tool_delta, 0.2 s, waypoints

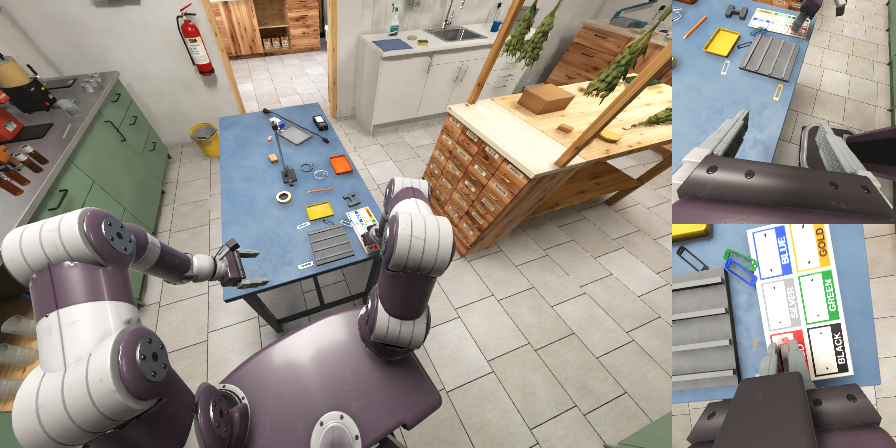R 139 817 524, -14 90 41, 94 -1 35, 16. L -248 662 319, 58 73 36, 45 8 -89, 94. Camera 845, 0 80 60, 100 0 0

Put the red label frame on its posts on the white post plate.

R500500502500500500497 L500500500500500500500
